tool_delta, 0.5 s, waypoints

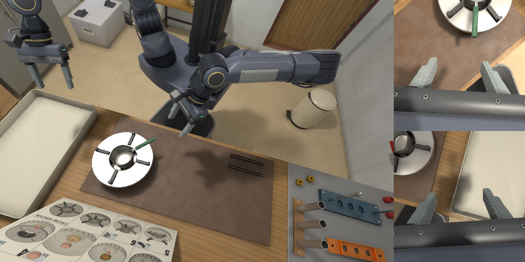R -385 506 417, 4 91 -42, -100 0 -9, 75. L 8 546 324, -36 91 -22, -52 0 86, 70. Base. Camera 759, 12 87 48, 99 -13 0

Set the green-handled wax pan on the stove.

done
